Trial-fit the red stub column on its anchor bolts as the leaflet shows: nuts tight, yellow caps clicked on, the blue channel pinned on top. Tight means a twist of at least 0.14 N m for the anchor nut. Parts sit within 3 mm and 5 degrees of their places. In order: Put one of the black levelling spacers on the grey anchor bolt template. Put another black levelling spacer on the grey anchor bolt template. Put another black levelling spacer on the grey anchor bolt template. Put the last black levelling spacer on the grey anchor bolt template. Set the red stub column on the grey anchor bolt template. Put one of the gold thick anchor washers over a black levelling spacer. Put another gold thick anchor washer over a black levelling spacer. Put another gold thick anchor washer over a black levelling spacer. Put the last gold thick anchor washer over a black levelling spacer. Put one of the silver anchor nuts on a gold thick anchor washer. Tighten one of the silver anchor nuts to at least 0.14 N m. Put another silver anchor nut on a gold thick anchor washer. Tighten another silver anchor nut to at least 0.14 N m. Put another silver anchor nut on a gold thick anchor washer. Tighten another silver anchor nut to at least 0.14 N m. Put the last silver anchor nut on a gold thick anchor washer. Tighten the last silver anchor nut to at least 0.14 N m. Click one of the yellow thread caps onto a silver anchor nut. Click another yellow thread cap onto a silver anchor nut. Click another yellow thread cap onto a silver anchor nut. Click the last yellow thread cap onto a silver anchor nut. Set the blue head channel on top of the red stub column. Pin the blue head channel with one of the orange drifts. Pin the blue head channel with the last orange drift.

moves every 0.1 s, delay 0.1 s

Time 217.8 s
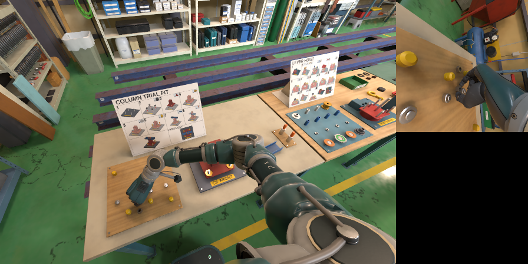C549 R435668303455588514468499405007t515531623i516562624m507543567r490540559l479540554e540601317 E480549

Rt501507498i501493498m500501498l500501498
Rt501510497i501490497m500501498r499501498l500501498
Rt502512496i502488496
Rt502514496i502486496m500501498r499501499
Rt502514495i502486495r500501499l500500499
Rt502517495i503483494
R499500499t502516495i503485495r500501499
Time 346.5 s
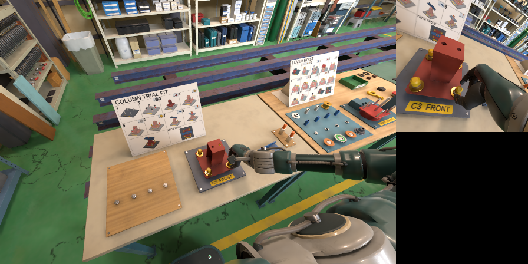C549 R537654339479598501491497600019t516523624i515570625m507544567r490541560l478540554e613565281 E480549

Rm500500506l500500504
Rr500499503
Rr500500502l500500502
hold
hold
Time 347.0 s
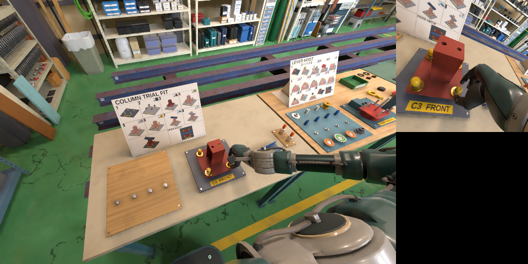C549 R537654339479598501491497600020t515523624i515571625m507544574r490540566l478539559e613565281 E480549

hold
R499490499
R499480499
R499473499
R500473499
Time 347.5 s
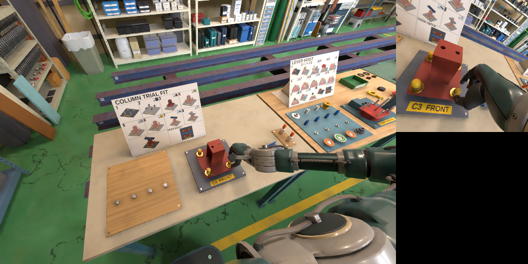C549 R536650338479598501491497600020t515523624i515571625m507544574r490540566l478539559e613562281 E480549

R500483498
R499494498
hold
hold
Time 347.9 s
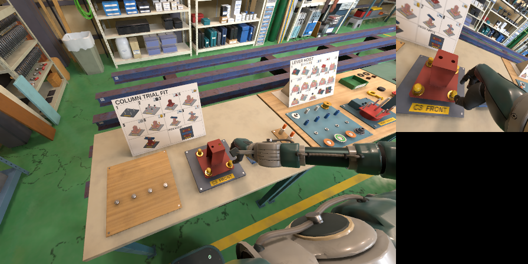C549 R537643338479598501491497600020t515523624i515571625m507544574r490540566l478539559e614557280 E480549

B500498500
B500492500
B501483501
B501474501
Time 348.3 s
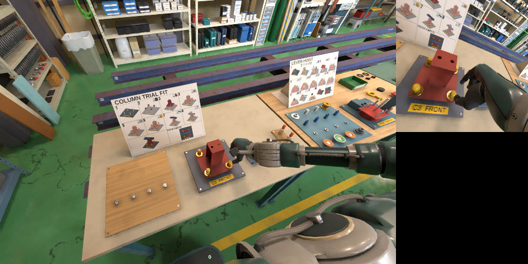C549 R537642339479598501491497600020t515523624i515571625m507544574r490540566l478539559e615557280 E480549

B501466501
B501461501
B501458501
B501457502
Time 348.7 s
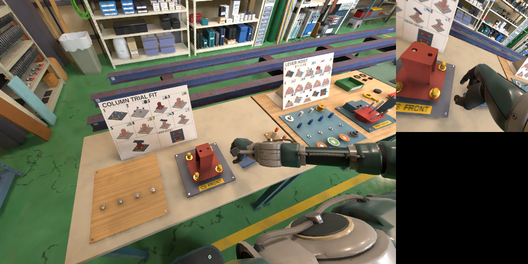C549 R537643339479598501491497600020t515523624i515571625m507544574r490540566l478539559e612557278 E480549

B501458502
B502461501
R498499499 B501466501
B501472501
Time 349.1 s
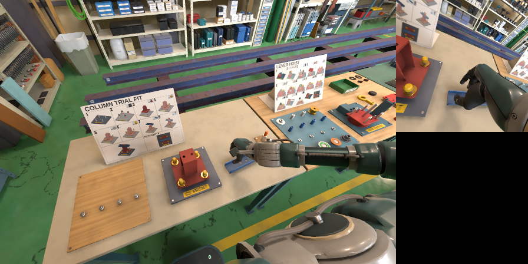C549 R536643338479598501491497600020t515523624i515571625m507544574r490540566l478539559e612557279 E480549

B501480501
B501489500
hold
hold
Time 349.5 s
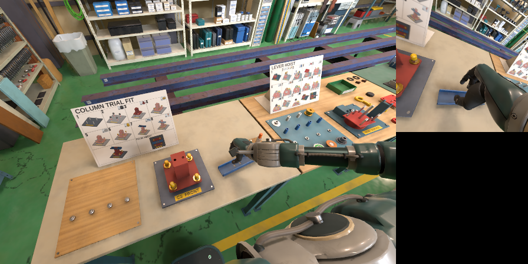C549 R536643338479598501491497600020t515523624i515571625m507544574r490540566l478539559e613557279 E480549

hold
hold
hold
hold
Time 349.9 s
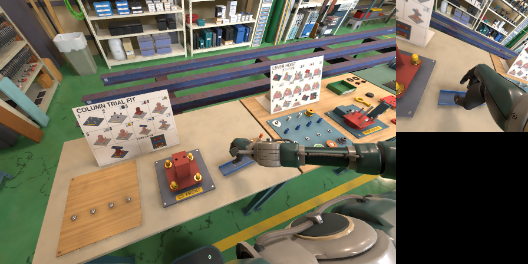C549 R537643339479598501491497600020t515523624i515571625m507544574r490540566l478539559e615557280 E480549

hold
hold
hold
Rt500498501i500504501m499500503
Rt500489502i500514502m499500516
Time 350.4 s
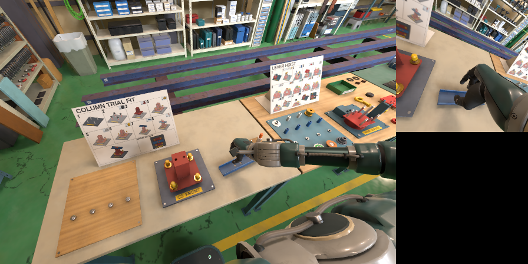C549 R537643339479598501491497600020t515523624i515571625m507544574r490540566l478539559e614557280 E480549

Rt500476501i504524501m498517538
Rt500473499i505527498m498548546
Rt500476497i507520497m500559532
Ri505511498m502539513
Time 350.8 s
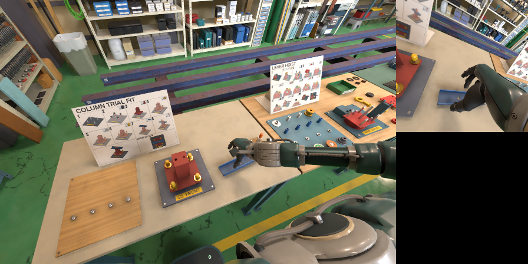C549 R537643339479598501491497600074t515497625i520599626m504573621r490540566l478539559e614557280 E480549

Rm502521500
hold
R500500499t500501500i500496501m500500499
R506506502500496497500t500507501i500490501m500491500
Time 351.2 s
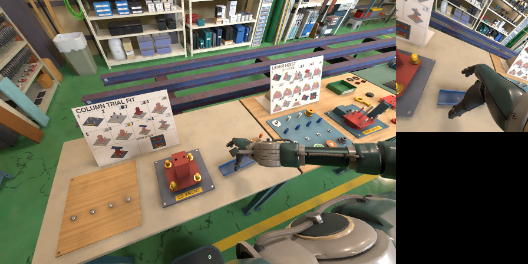C549 R537643339479598501491497600096t515488623i523606624m506605625r490540566l478539559e614557280 E480549

R513513506500491494500t500512502i500486501m500487501
R515516508500488493500t500515501i500488500m500488500
R514516508501487493500t500508501i500499500m500498500
R513516506501486493500t500499500i500501500m500499500
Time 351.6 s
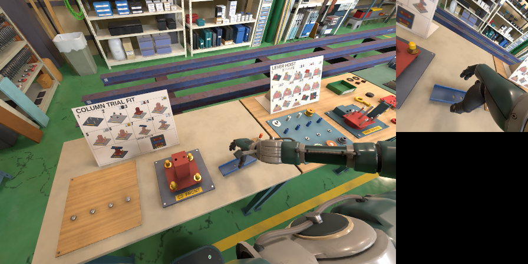C549 R542648342487599499477498597074t515502625i523590626m506591625r490540566l478539559e614558280 E480549

R512516505501486492500t500501500i500498500m500498500
R510520505502488493500t500507500i500497500m500496500
R508524504502491495500t501521499i500491500m500490499r500500497l501501498
R505518501501495497500t500499500i500499500m500499500r500499500l501500500
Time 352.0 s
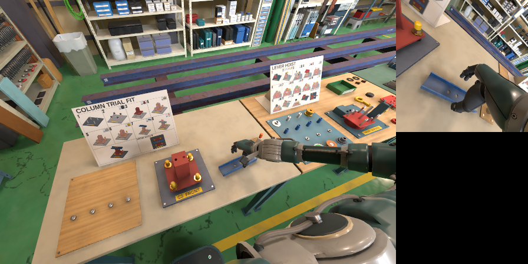C549 R548657345498600499459500591068t515506625i523589626m506589625r490540566l478539559e614561281 E480549

Rt500496499r500500501
R499500499
R499499499l500500501
Rt500499500
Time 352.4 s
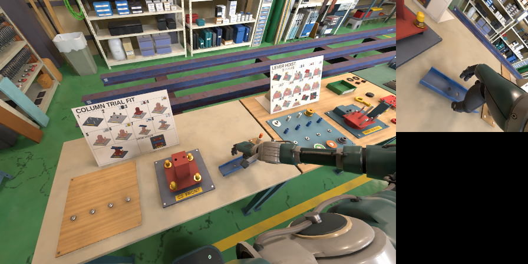C549 R549660345499600500456500590067t515506624i523588626m506588625r490540566l479539559e613564281 E480549

R500506499
R500514499
R499516499
R499513499
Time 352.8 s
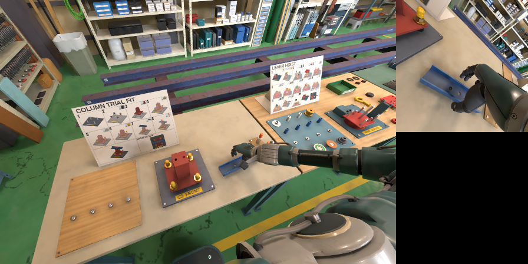C549 R549664345499600500456500590068t515505624i523589626m506588625r490540566l479539560e612566282 E480549

R499511498
R500508498
R500504499
R499501499
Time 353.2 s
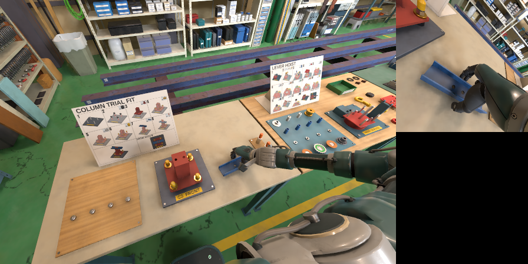C549 R549669345499600500456500590068t515505624i523589626m506588625r490540566l479539560e612569282 E480549

hold
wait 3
R500500498
hold
hold
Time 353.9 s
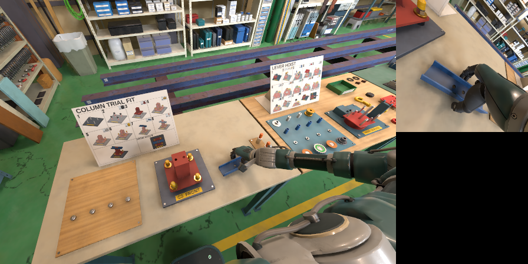C549 R549669345499600500456500590068t515505624i523589626m506588625r490540566l479539560e611570282 E480549

Rt500502500m500498500
Rt500506500i500496500m500495500
hold
Rt500505500i500496500m500495500
Rt500505500i500496500m500495500
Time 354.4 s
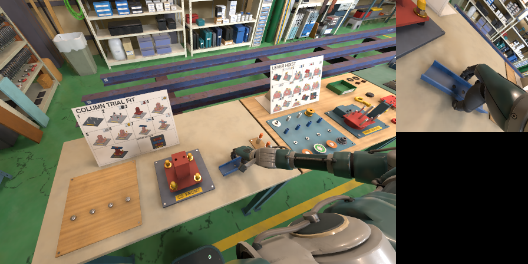C549 R549669345499600500456500590059t515510624i523585626m506584625r490540566l479539560e611570282 E480549

Ri500496500m500495500
Rt500504500i500496500m500495500
Rt500504500i500496500m500495500
Rt500504500i500495500m501500500
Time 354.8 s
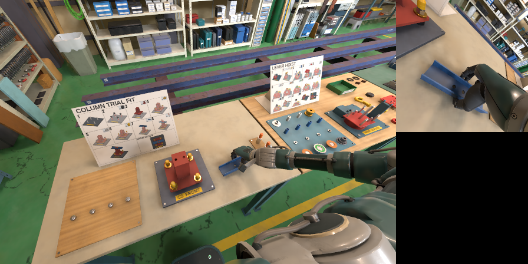C549 R549669345499600500456500590050t515515624i523580626m506579625r490540566l479539560e611570282 E480549

R499499498t500499500i500495500m500501500
Rt500502500i500499500m500498500
Rt501516498i500492499m500490498r500500498l500500498
Rt502529493i499486497m500484496r500500497l501500497
Rt503535490i499482496m499482494r500500497
Rr500500497l501501497
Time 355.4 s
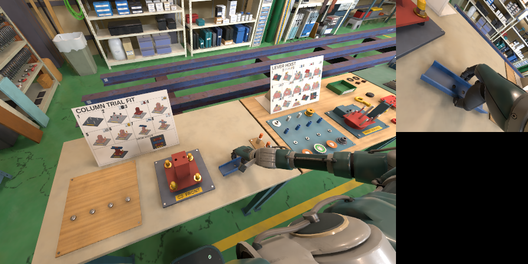C549 R549669345499600500456500590045t515518624i524577626m507577626r490540565l479539558e611570282 E480549

Rt503535489i498480496m499480494r500500497
Rr500500497l500500498
Rr500500497l500500498
hold
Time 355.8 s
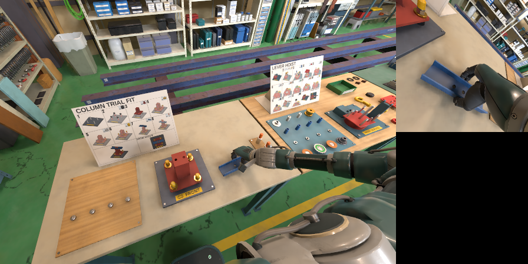C549 R549669345499600500456500590044t515518624i523577625m506577625r490540561l479540555e611570282 E480549

Rr500501497l500501498
R499494499
R499487499
R498476499i499481496m500481494r500501498l500501499
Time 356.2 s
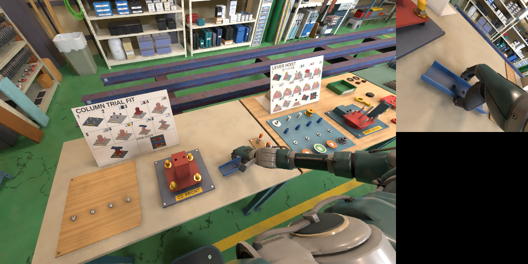C549 R549668344499600499456500590044t515518624i523577626m506577626r490541558l479540552e611569282 E480549

R498466499
R491458498499500503500
R483454496497500506500r499501499l500501499
R475455495496500508500
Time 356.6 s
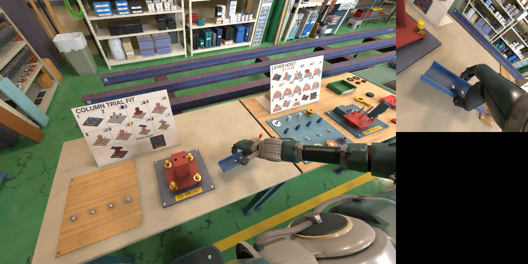C549 R546654344496600498456500590044t515518624i524577626m507577625r490542556l478541551e613561280 E480549

R469459495496499509500
R462465494496499509500
R459469494496500507500
R456473493498500505500
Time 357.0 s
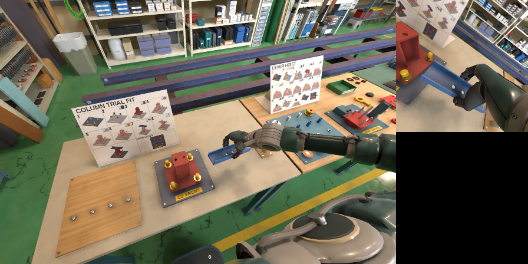C549 R532637342484598492456500590044t515518624i524577626m507577626r490542556l478542551e614557280 E480549

R453475492499501503500
R451478491500502499500
R451480490502502496500e475536529
R450482490503503494500e465539535
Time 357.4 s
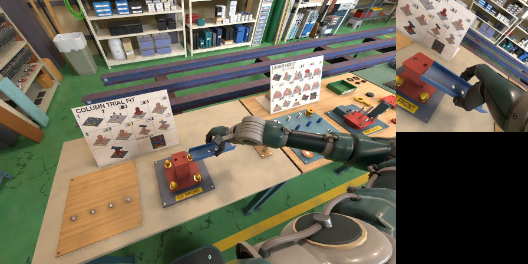C549 R512628339483598491457500590044t515518624i524577626m507577626r490542556l478542551e609569287 E480549

R449484489504504492500e453541539
R448487486504504491500e442540540
R449490484504504491500e436534537
R458500484503503493500e446525526
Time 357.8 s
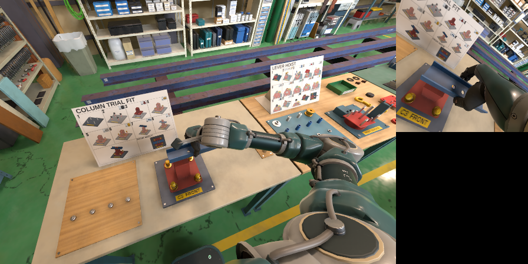C549 R491622334494600498463500593044t515518624i524577626m507577626r490542556l478542551e589587304 E480549

R471512486502502496500
R486513490501501498500
hold
R499499498t504536489r500501500
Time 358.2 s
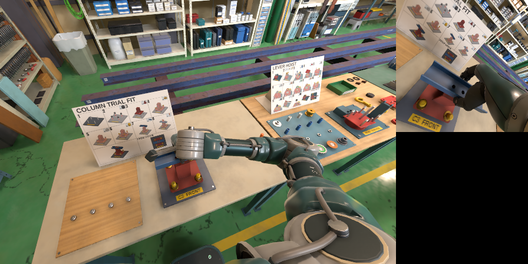C549 R481626330499600500465500594044t515518625i524577626m507577626r490542556l478542551e572596311 E480549

hold
hold
hold
hold
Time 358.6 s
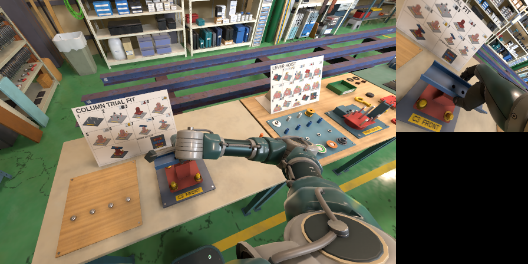C549 R481626330499600500465500594044t516518625i524577626m507577625r490543556l478542551e571596311 E480549

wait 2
R499499498501501500500
R500501498
R500502498501500500500
R500503499
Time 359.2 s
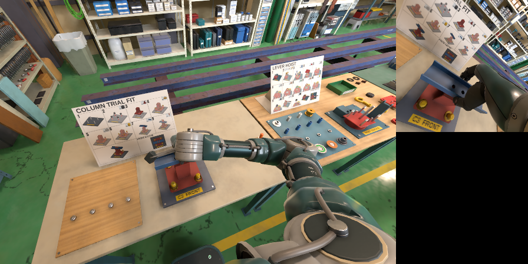C549 R481627330499600501466499594044t516518625i524577626m507577625r490543556l478542551e571597310 E480549

R499503499
R499503499
R499501498
R500500498
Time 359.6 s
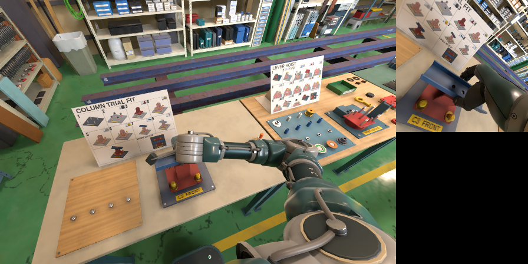C549 R481629330499600501466499594044t516518625i524577626m507577625r490543556l478542551e572597310 E480549

hold
hold
R499501499t502519496i499490498m499490497
Rt499500500i500499500m500499500
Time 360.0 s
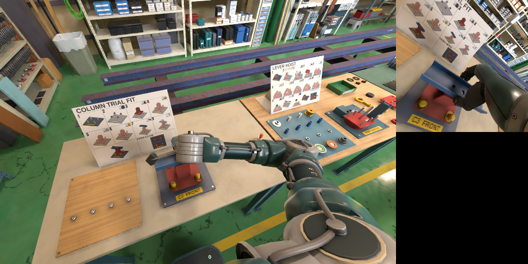C549 R481629330499600501466499594044t516518625i524577626m507577625r490543556l478542551e572598310 E480549

Rt500499500i500501500m500501500
Rt500499500i500502500m500502500
Rt500499500i500502500m500502500
Rt500498500i500503500m500503500
Rt500491500i500507500m500507500r500498504l501498502
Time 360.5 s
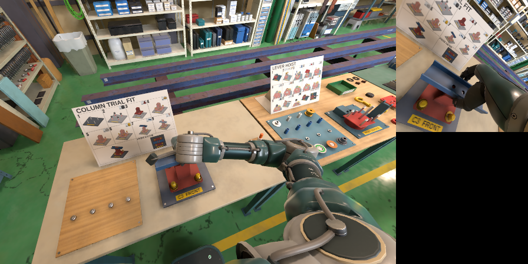C549 R481629330499600501466499594050t516515625i524579626m507579626r490543556l478542551e572598310 E480549

Rt500489500i500511500m500511500r500499503l500499502
R500500498t500492500i500507500m500507500r500498507l500499504
Rl500499503
Rt499500500i499499500r500500504l501497504
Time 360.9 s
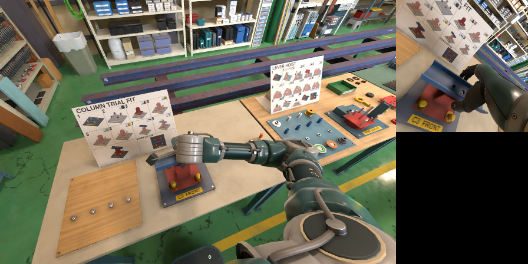C549 R481630330499600501466499594069t516505625i524589626m507589626r490541561l478541554e572598310 E480549

Rr500500502l501498503
Rr500500502l501499503
hold
Rm499499500r500500502
R502490500l500501501
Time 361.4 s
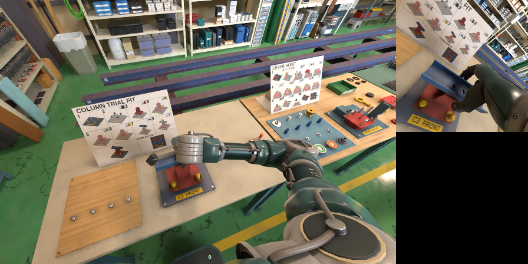C549 R481630330499600501466499594069t515505625i523588626m507589626r490541565l479538558e572598310 E480549

R506472501500498500500
R517467504500495500500
R531477509500492500500
R531489508500493500500
